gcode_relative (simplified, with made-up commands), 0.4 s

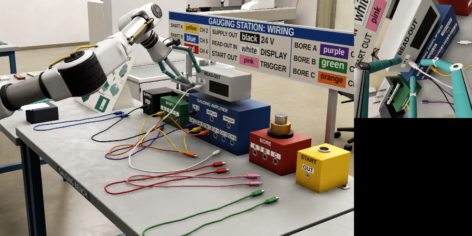R 817 -144 1083, 73 9 -68, -67 -8 -74, 49, tips 0 -37 201, 24 14 200, -24 14 199. Base. Camera 97 -1699 1447, 38 88 -28, 92 -39 -1

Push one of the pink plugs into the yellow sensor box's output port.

G91 G1 X-33.0 Y-59.7 Z-32.9 A0.2 B3.5 C-7.6 S43.3
M100 (thumb) 0.0 6.4 -1.0
